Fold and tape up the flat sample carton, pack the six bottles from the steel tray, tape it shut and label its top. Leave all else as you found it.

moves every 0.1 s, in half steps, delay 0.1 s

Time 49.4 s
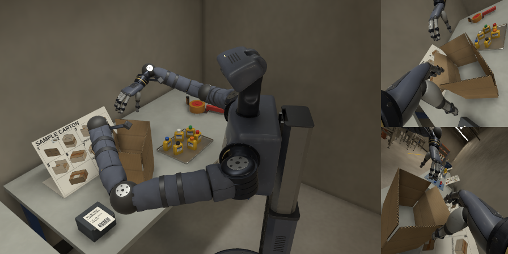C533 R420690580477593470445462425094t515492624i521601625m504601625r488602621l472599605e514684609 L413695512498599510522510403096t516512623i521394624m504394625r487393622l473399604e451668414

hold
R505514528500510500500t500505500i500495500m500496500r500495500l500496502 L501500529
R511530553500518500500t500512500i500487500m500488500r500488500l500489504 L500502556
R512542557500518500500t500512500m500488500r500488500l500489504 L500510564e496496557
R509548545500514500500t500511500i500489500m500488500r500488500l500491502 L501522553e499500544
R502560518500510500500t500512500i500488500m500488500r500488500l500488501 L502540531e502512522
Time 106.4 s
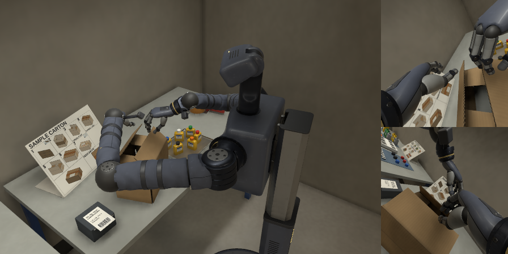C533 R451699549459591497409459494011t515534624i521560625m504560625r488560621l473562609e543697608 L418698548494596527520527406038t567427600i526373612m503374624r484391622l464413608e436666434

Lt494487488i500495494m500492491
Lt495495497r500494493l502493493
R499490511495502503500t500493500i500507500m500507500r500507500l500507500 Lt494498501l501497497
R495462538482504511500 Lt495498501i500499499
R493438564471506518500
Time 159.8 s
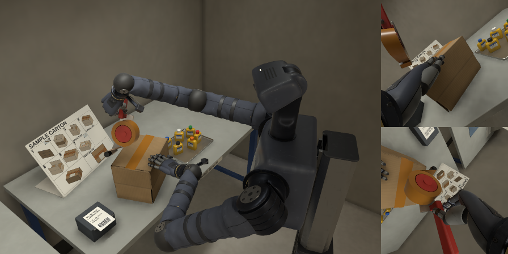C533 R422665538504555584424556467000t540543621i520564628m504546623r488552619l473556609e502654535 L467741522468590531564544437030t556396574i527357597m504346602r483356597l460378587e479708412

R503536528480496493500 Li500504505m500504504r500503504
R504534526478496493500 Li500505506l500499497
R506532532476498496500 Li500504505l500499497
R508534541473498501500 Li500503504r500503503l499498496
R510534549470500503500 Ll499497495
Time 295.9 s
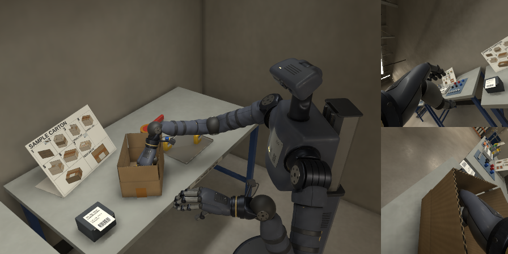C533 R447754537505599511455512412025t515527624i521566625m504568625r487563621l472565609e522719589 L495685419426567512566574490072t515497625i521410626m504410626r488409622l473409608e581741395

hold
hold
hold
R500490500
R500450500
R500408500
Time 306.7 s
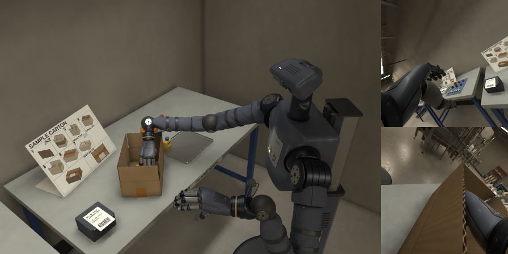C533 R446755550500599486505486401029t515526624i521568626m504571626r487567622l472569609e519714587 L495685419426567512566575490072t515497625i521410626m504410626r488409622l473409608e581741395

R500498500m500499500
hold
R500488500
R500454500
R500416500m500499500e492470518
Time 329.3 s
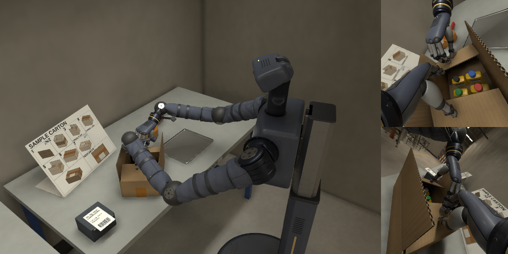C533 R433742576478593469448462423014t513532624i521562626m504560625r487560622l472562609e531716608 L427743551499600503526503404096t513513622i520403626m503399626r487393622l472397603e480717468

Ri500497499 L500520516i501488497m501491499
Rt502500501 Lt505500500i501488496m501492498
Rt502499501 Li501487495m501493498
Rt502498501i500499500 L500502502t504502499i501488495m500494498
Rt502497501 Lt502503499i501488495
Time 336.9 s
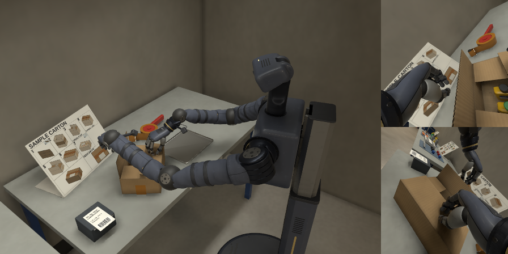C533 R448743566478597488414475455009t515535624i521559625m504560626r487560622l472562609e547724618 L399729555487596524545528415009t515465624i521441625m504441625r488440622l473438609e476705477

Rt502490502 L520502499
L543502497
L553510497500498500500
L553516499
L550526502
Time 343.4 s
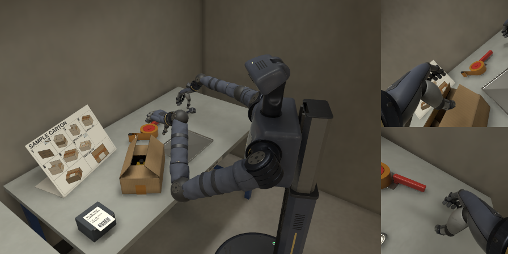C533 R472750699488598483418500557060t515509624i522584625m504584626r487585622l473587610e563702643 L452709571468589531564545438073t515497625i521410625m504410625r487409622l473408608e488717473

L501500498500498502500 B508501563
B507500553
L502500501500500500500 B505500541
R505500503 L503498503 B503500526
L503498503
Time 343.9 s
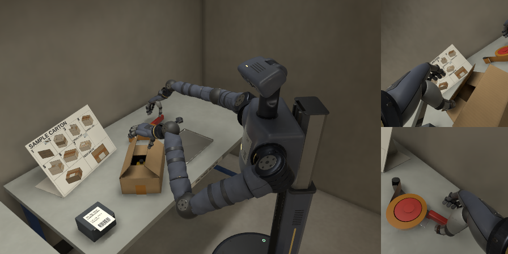C533 R433750673492598481408500540060t515509624i522584625m504584626r487585622l473587610e530702636 L439709543462589524576545452073t515497625i521410625m504410625r487409622l473408608e494718453

R505498505 L503498503
hold
L500500502
hold
R500500498 L500500498
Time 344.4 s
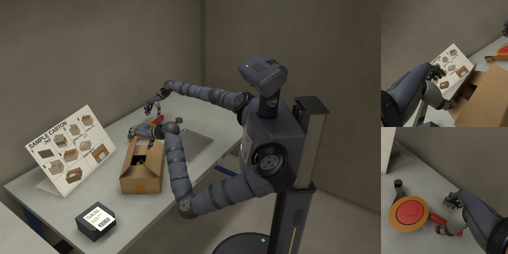C533 R432750672492598481408500539060t515509624i522584625m504584626r487585622l473587610e528701635 L438709543462589524576545453073t515497625i521410625m504410625r487409622l473408608e494717452

hold
hold
hold
hold
R492498494
R485498489500498500500
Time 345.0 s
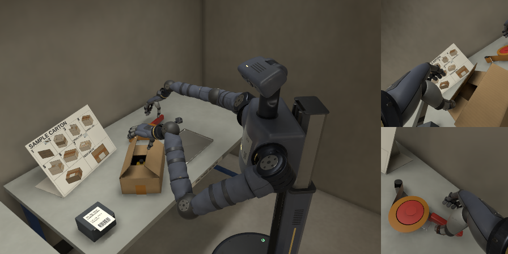C533 R432750672492598481408500539060t515509624i522584625m504584626r487585622l473587610e528702635 L438709543462589524576545453073t515497625i521410625m504410625r487409622l473408608e494717452

hold
R495500497
hold
hold
Li500499500l500501501
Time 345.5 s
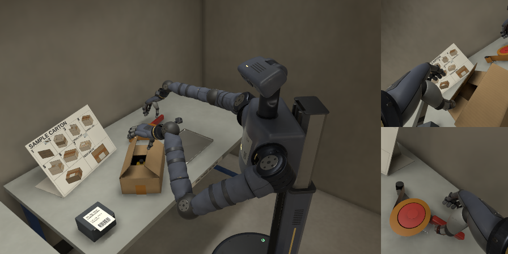C533 R430750671492598481408500538060t515509624i522584625m504584626r487585622l473587610e526702634 L438709543462589524576545453073t515497625i521410625m504410625r487409622l473408608e494718452

Lt516493501i501490498m500496501r500499500
Lt544467494i502475493m500483501r499489499l499498499
Lt556441478i504459481m500460494r498475495l495488494
Lt539423460i505458474m501452485r496456483l491479488
Lt501427454i504473480m501461482r496462482l489473482
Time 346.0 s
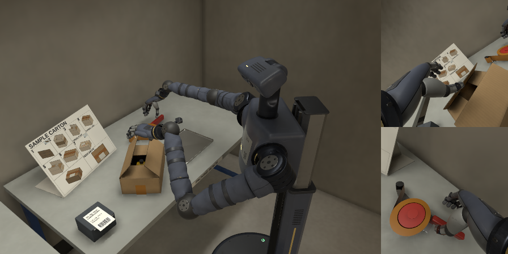C533 R430750671492598481408500538060t515509624i522584625m504584626r487585622l473587610e526702634 L438709543462589524576545453064t567458614i523377614m504381624r486392620l471404607e494718452

Lt484453469r497477486l491479482
Lt483478486i501496495m500490491r499490491l495488488
Lt492493495m500493492r499494493l498495494
R502504500500502500500 L500506500t495497499i500498498
R507528502500510498500 L498540499l499496496
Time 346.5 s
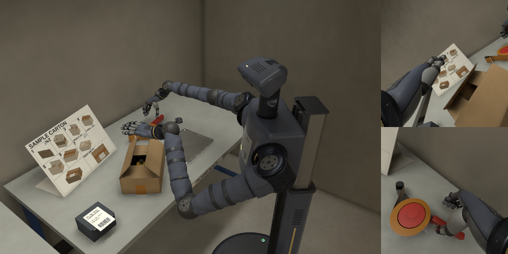C533 R430750671492598480408500538060t515509624i522584625m504584626r487585622l473587610e526702634 L438709543461589524576545453029t558397575i527357597m504349604r482357599l461382591e494717452

R512550505500516498500 L495576497t498499500m500499499r500499499
R509556504500512498500 L493596498l500499498
R505548503 L493596498
R502542500 L493598498
R500538500 L496590499l499496495e528534487
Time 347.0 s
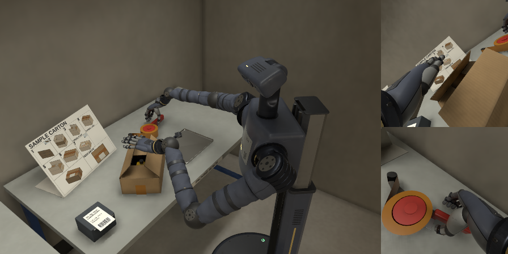C533 R432762672492598481411502546060t515509624i522584625m504584626r487585622l473587610e527706633 L437730542462589524576545453030t556396575i527356596m504347602r482355597l461382591e500727449

R500524500 L498556499
L500518498
hold
Rt500505500i499496500m500496500r500496500l500497500
Ri499495500m500495500r500495500
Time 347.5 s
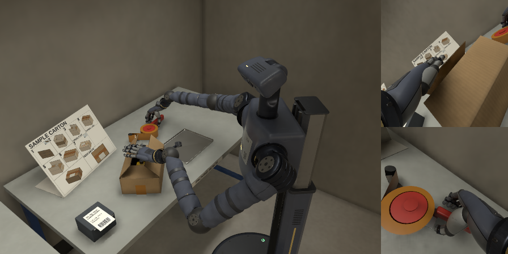C533 R432767672492598481411501546060t515509624i521584625m504584626r487585622l473587610e526708631 L437740542461589524576545453030t556396575i527356597m504347602r482355597l461380589e504731448

Rt500505500i500495500m500495500r500495500l499497499
Rt500504500i500495500m500495500r500495500l499497499
Rt500504500i500495500m500495500r500495500l500496500 L500500500
Rt500504500i500495500m500494500r500495500l500494500
Rt500504500i500495500m500494500r500495500l500494500
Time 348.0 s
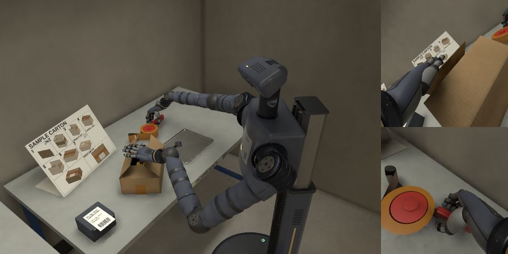C533 R432767672492598481411502546045t515516624i521576626m504576626r487577622l473581609e526708631 L437740542462589524576545453030t556396575i527356597m504347602r482355597l461380589e504731448

Rt500504500i500495500m500494500r500495500
Rt500504500i500495500m500494500r500495500l500495500
Rt500504500i500495500m500494500r500495500l500494500
Rt500505500i500494500m500494500r500495500
Rt500505500i500494500m500494500r500495500l500495500
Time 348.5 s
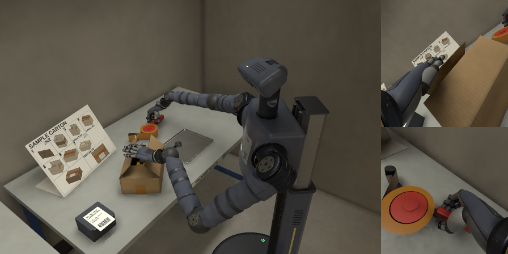C533 R432767672492598481411502546031t515522625i521568626m504567626r487570622l472572609e526708631 L437740542462589524576545453030t556396575i527356597m504347602r482355597l461380589e504731448

Rt500505500i500494500m500494500r500495500l500495500
Rt500505500i500494500m500499500r500495500l500495500
Rt500505500i500494500r500495500l500495500
Rt500501500i500499500m500499500r500494500l500494500
Rt501515496i500492497m500494498r500493500l500492500
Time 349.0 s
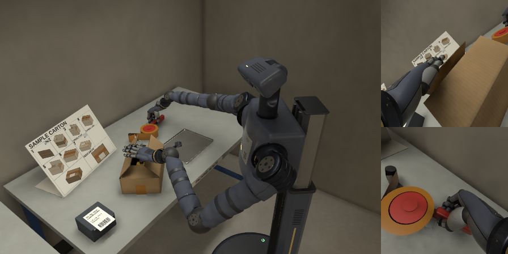C533 R432766672492598481411501546020t515527625i521562626m504563626r487562622l472565609e526708631 L437740542462589524576545453030t556396575i527356597m504347602r482355597l461380589e504731448

Rt503529489i499484493m501490496r501493499
Rt504539482i499479491m501488495r501494498
Rm501490495r501493497
Rt504538482i499479491m500489495l501498500
hold
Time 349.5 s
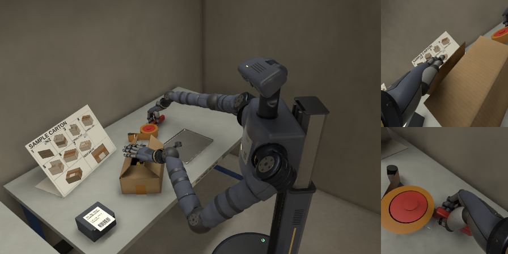C533 R432767672492598481411502545016t516529624i521560625m505560625r487559622l472558609e526708631 L437740542462589524576545453030t556396575i527356597m504347602r482355597l461380589e504731448

hold
Rr501494498l500498499
hold
hold
hold
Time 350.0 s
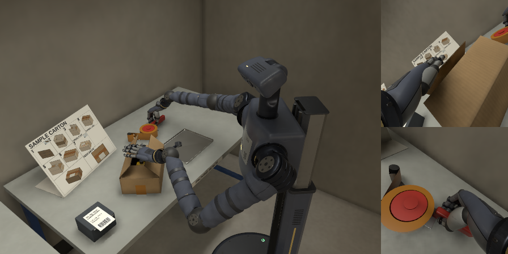C533 R432767672492598481411501545016t516529624i521560625m504560625r488558622l472557609e526708631 L437740542462589524576545453030t556396575i527356597m504347602r482355597l461380589e504731448

L502498500
L502496501
hold
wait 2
R496472491515500492500 L501518498
R489446482527500485500 L502536500
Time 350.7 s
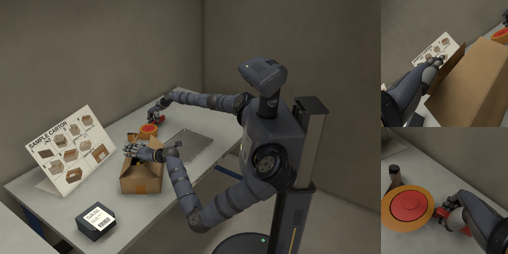C533 R432767672492598481411501545016t516529624i521560625m504560625r488558622l472557609e526708631 L437740543462589524576545453030t556396575i527356597m504347602r482355597l461380589e504731448

R488432476532500481500 L508540498
R487432472532500481500 L510532498
R484434469532500481500t502538482m501490496l501500500 L510532498
R481438466534500481500 L506536499
R478440462534500481500 L504544499t501501500l499498496
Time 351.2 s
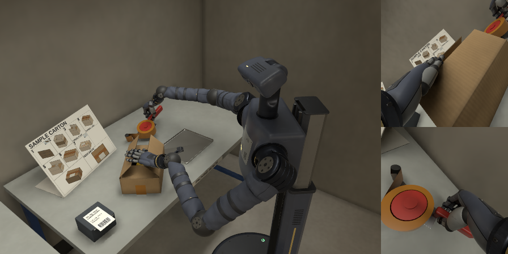C533 R429751667507599509411502546016t517529624i521560625m504559625r488558622l473556609e526702634 L438748542461589524576546453029t555396574i527356596m504347602r482355597l461379588e508735448

R477442458534500481500 L501546498
R474446455534500479500 L502548500t503502501l499498496
R474446453532500480500 L502544500t502502502l499498496
R474438455531500482500 L500538500i500501501l499498495
R477430458527500485500 L500536498l499498495
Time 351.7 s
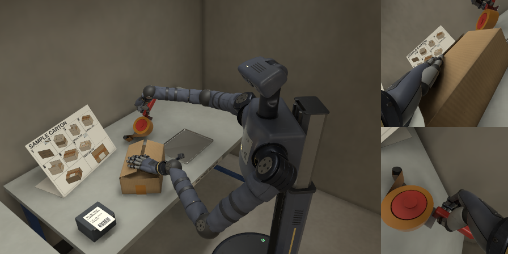C533 R424736657524589539412503547016t517529624i521560625m504559625r488557621l473556609e514700628 L439758543461589524575546453029t554395573i527356596m504347602r482355597l460378587e512739448

R482418463522500488500t499538482m500491497l499500500 L500534498l500498495e505504497
R488412468516498492500 L501536498t501502503e503502497
R497430470513488495500 L501530498l500500498e504502499
R501456473510478499500 L501526498
R509478477509470504500 L501522498497500497500l500501502
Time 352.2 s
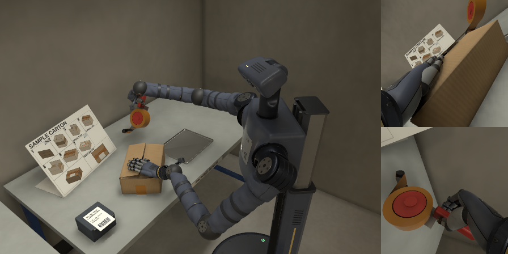C533 R420716648530576557410502544015t518530624i521561626m504559625r488556621l473556609e505695623 L439763543460588525575547454031t553396574i527354593m504346601r482354597l460376582e513740448

R511488477509464504500 Li500504505m500502502l500502503
R512496474509462504500e551492539 Lt503501501i500505506m500502503l500502503
R512498474510462506500t498538482i499477490l500499500 Lr501502502l500502503
R512498474510464506500 Lt504501500i500506507m500502503l501502504
R512498474509464504500 L499518496t503502500i500506507m500502502r501502502
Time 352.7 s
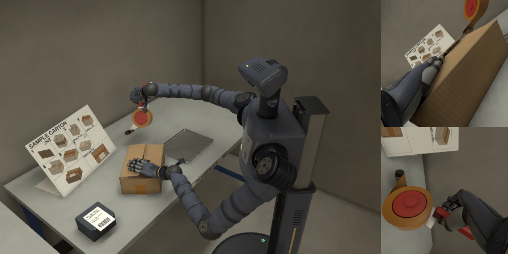C533 R422713642506570571401495513015t518529624i521561626m504559625r488557621l472556609e517694632 L439763543460588526575548454031t555396575i527354594m504345601r482354596l460377584e514741448

R512498474509464504500 Lt504502500i500506507m500501501l501501502
R513498476509462504500 Lt503502500r500502503l501502502
R513498476509462504500 Lt503501500m500502502l500503503
R513500478510464506500t497537482 Li499506506r500501502l500502502
R513500478510464506500 Lt504502500l499500500
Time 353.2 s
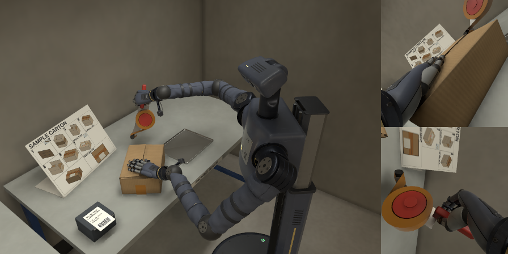C533 R425712636478562575403491478015t517529624i521561626m504559625r488557622l473555609e531689639 L439763543460588526575548454030t556397574i528356597m504346602r483355598l461378586e513740448

R513498478509464504500 Lt501501500i499505505r500501500
R513498476509462504500 Lm500501501l499500499
R513500478509462504500 Lt499500501r499500500
R514500480509464504500 Lt500500501i498504505r499501501l500500499
R512498481512464505500 Ll500500501
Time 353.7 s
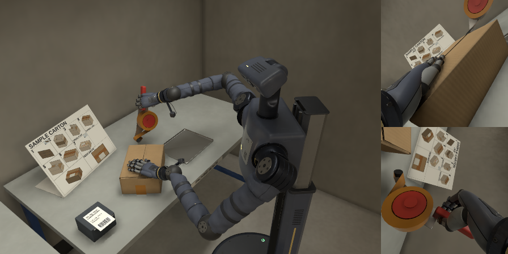C533 R427712629450553568416490446015t516529624i521561626m504559625r488557622l472556609e544681643 L439763543460588526575547454029t556397574i527357597m504347602r483355597l460378585e513740448

R511498479512462505500 Lt501501500m500501501r500501501l501500500
R511500479509462504500
R511500479509462504500 Li499504504
R512498481512464505500 Lt504502500
R512500482512464505500 Ll499499498
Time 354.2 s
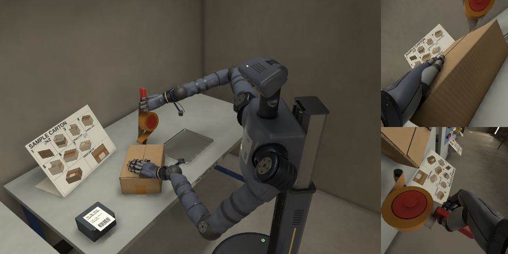C533 R430711623426544551440494420015t516529624i521561626m504559626r488557622l472556609e552672644 L439763543460588526575547453029t555396574i527357598m504347602r482356598l461378587e513740448

R512500482509462504500t496537482r500495498
R512498482509462504500 Ll499499497
R511498479512464505500 Lt496498501i499503503r500499500l499499497
R509498479512464505500 Lt500500501m500500501l499499497
R509500479511462503500 Lt498500501l499499497
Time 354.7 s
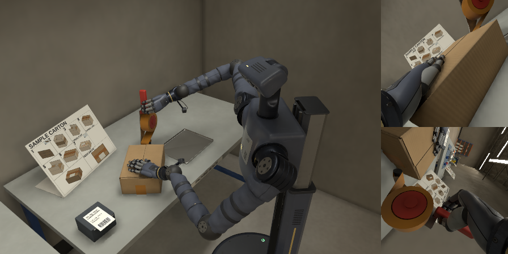C533 R433711617411536528471501404016t516529624i521561626m504559626r487557622l472556609e554664644 L439763543460588526575547453029t556397574i527357598m504347602r482355598l461378587e513740448

R510500481511462503500 Lt495499500m501500501l499499496
R508500482509466504500e484484496 Li500503503m501500500r500500499
R506500490507478502500 Lt496499500r500501501l500499496
R501500498 Lr500501500l501500500
Li500503504m500501501l501499500
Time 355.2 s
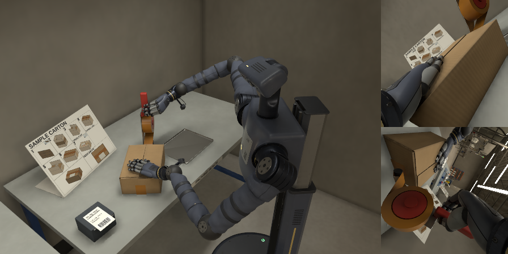C533 R435711612405531502500509400016t516530624i521561626m504559626r487557622l472556609e551659643 L439764543460588526575547453029t551395574i527356596m505346602r482355597l459377583e513740448

Li500504505m500500499l500499501
Lt499500501m500501500r500501501l500501502
Lm500500499r500501502
Lm500501500r500500501
Lm500501499
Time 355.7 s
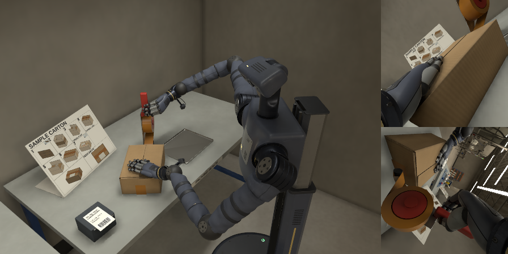C533 R435710612405531502501509400016t516530624i521561626m504559626r487557622l472556609e551659643 L439763543460588526575547453028t550395574i527357597m504347603r482355597l460377585e513740448

R498498499 Lt498499500i500503503m500500498
Lm500499497
Lm500499497
Lt499500500m501498496
Rt496537483r501494497l501499500 Lm501499496r500500499
Lm501497494
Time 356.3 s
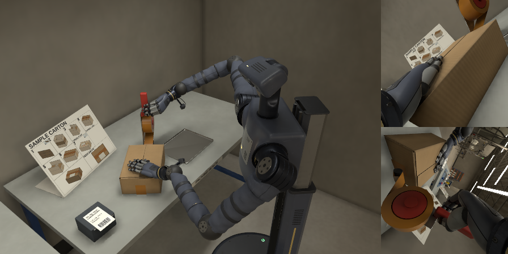C533 R435710612405531502501509400016t516530624i521561626m504559626r487557622l472556609e551659643 L439764543460588525575547454028t550394574i526357597m504346602r482355597l460377585e514740448

R498502490502500501500 Lm500496493l500501501
R497508472507498502500 L499518496t499500500m500500501r500500501
R497512457509498502500 Ll500500501
R499514455509498502500 L499520496
R499512463501500504500 Lm500502503r500501500
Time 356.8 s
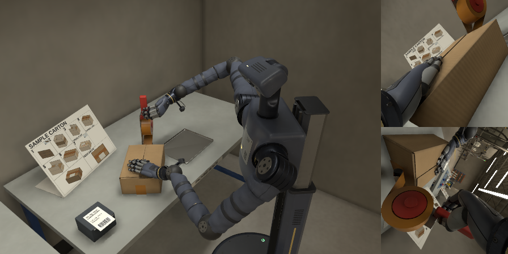C533 R434712606404529503501513401016t516529624i521561626m504559626r487557621l473556609e550661643 L439764543460588525575547453029t548394574i527356596m505345600r482354597l460377585e513740448

R498506476486504503500 L499520496r500502502
R498500484473508501500 Lr500501501
R497498488465510501500t497537482i499479491m501491496r501494498l500498499 Li501504505m499500500l501503503
R497498488463512501500i499482492 Lm499500499r500501501
R497496488461512502500t501540482i500485493m501493497 Ll501502502
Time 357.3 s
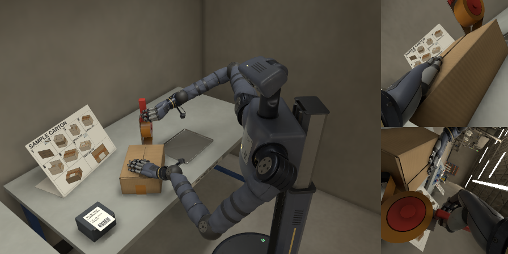C533 R434713601404528503495495400016t510526624i519556624m504558625r487559622l472560610e551669644 L439764543460588526575547453028t548394574i527356596m504346601r482354597l460377586e514740448

R499494490465510501500 Lt500500501m500501501l500500499
R500492492471508501500t506542483i501490496m500496499 Li500503503r500501501
R498486492480504501500t509543483i500494498 Lt500500501
R498478490t511544483i500496499r501491496l499491498 Ll500501501
R498472490496500501500t512544482l498490498 Lt500500501i501504504
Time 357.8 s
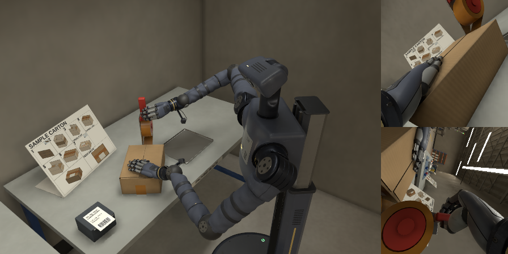C533 R434711599404528504488473404016t505523624i521551623m505557625r488561623l474564610e551672644 L439764543460588526575547453028t549394575i526356597m504346601r482355597l460377585e514740448

R499470488498500500500t513545482i499497499l497490498 Lt500501500
R499470488498500500500t514545482r500492497l496490498 Lt501501500
R499468488500500500500t515545481 Lt502501500m501501501
R499474490t516545481l496490498 Ll500501501
Rt516545481l495490498
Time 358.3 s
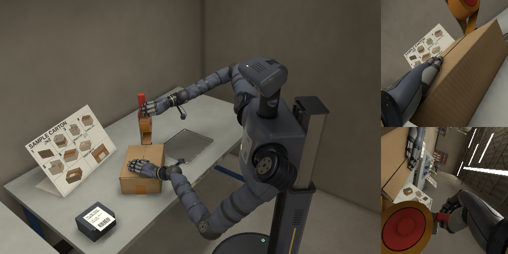C533 R434704598404528506488477403016t506523624i520551623m505557625r487561622l473564610e553669644 L439764543461588526575547454028t550395575i527357597m505346601r483355597l461378585e513740448

Rt517546481 Li500503504m500501501r500502502l500501502
hold
Rt518546480l494489498 Lm500501502
R498496490496498499500t519546480 Lt501500500i500503503l499500500
R498494482500498500500i500497499m500498499l493490498
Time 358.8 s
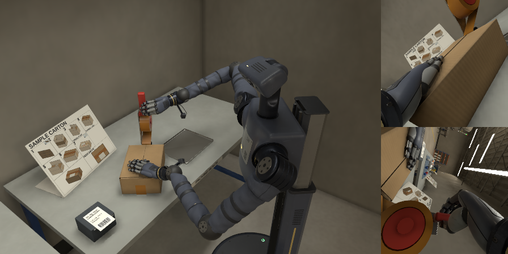C533 R434703598404528506488478403017t507522625i520551623m505557625r487561622l473563611e553668644 L439764543460588526575547454028t551395575i527357597m505346602r483355597l461378586e514740448

R498492476502500500500t519547480l493492498 Li500502502m500501501
R497492474502500500500t519547480l492493498 Li500503503
R497492474502498500500t519547479i500498499r500493497 Lm500501500
R497494474502498500500t520547479l491493498 Lt501501500m500500499
R497496474502498500500 Lm500501500
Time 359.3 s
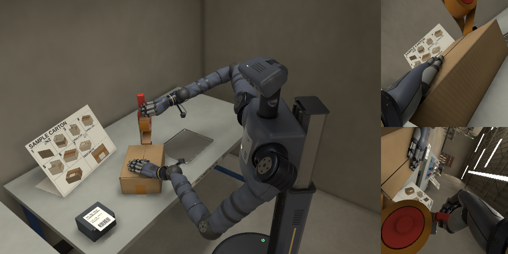C533 R434702594404527508488488402017t509522625i521552623m505557625r487560622l473563610e553669644 L439764543460588526575547454028t552395574i527357597m504346602r482355597l460377585e514740448

R497496474502498500500t521547479l490492498 Lt502501500m500502501
R497496472502498500500 Lt501500500m500501501
R497498472502498500500i500498499 Lt500499500m500499500r500502502
R496498474502500500500l489494499 Lt499500500m500499499
R496500474503500497500t520548478 Lt501501500m500501501r500502503
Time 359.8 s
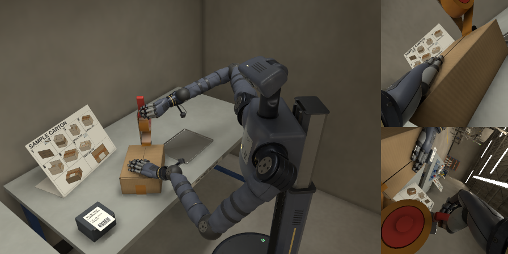C533 R435702589404525511489498401017t510522625i521552623m505557625r487560622l473562610e551670644 L439764543461588526575547453028t553395574i526357597m504346601r482355597l459377585e513740448

R494500475503498497500m499498499 Lt498500500m500501501l501500500
R494504475503498497500i500498499l489494499 Lt498500500
R494504475502498500500r501493497 Li501503504m500501502
R496504474502498500500e485524500 Lt503501501r500501502
R498504478504500499500l488495498e485510498 Lt505502501
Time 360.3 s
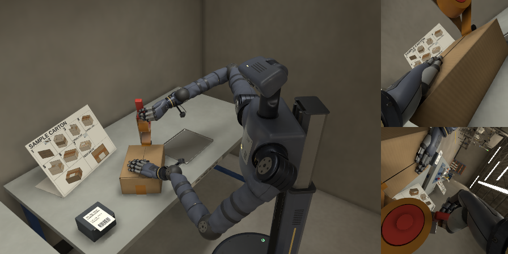C533 R434701584404524513490510401017t511523625i521553623m503557625r487561622l473563611e548670644 L439764543461588526575547453028t550395574i528356597m505346601r483355598l460377585e513740448

R498504478506500499500e485500498 Lr499501501
R499502473504498499500e485498498 Lt503502501i500502502
R499502473504498499500l488494499e485494498 Lt502501500
R500502475504498499500 Lt503501500i499502502
R500504477506498499500l489494499 Li499503503
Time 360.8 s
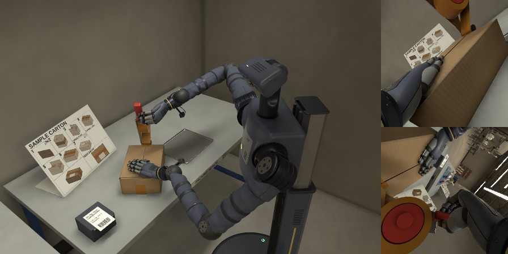C533 R434702579404523515490522403017t512523625i521553624m503558625r487561622l472562610e543668643 L439764543461588526575547454029t552395575i527356597m504346602r483355597l460377585e513740448

R500504477506498499500 Lt502501500
R500504477506500499500
R502506477506498499500 Lt501501500
R502508477510498498500t518545479l490495498 Lt501501500
R500508477512498497500 Lt501500500
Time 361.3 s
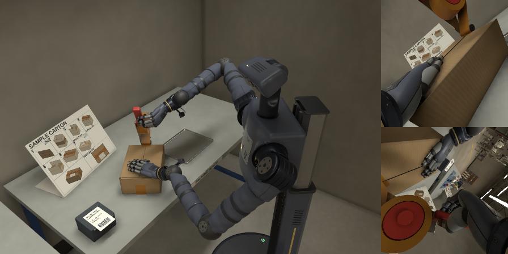C533 R434702574404522517492535407017t513524625i521555624m503558626r487561622l472562611e538661641 L439764543461588526575547453029t551395574i527357597m504346602r483355597l460377585e513740448

R498508478514498497500 Li499503503m500502502l499501501
R498510478514496497500i499494498m501495498l491495499 Lt501500500
R500510475512496497500i499493498 Lt499500500i499503503
R498510469507498496500i499491497l494494499 Lt499500500i499503504r499501501
R497512457501500498500t514542479l496495498
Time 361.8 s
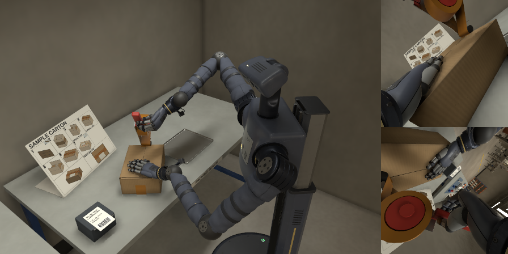C533 R435703569404520518494551414017t517527624i521558625m504559626r487560622l468561610e530651636 L439764543461588526575547453028t551395574i527357597m504347602r482355597l460377585e513740448

R499512449i499489496l497495498
R498512445496500499500t513541480m500494497l498495498 Li499502503r500502501
R498510445l499494499
R498510443496500499500t512541480l500493498 Lt501500501l501500500
R500510442m500494498 Li499505506r500503502
